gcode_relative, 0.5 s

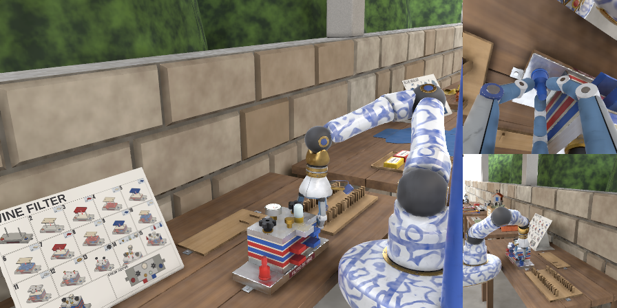R 359 -29 71, 1 8 -100, 7 99 8, 20, tips 0 -17 146, 16 10 146, -15 9 146. Base. Camera -229 998 630, 63 -73 -28, -77 -64 -5

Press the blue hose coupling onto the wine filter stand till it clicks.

G91 G1 X-0.5 Y-0.9 Z16.9 A0.0 B0.0 C0.0 S24.3
M100 (thumb) 0.0 -1.2 -0.2
M100 (index) -1.0 -0.5 -0.3
M100 (middle) 0.9 -0.4 -0.4
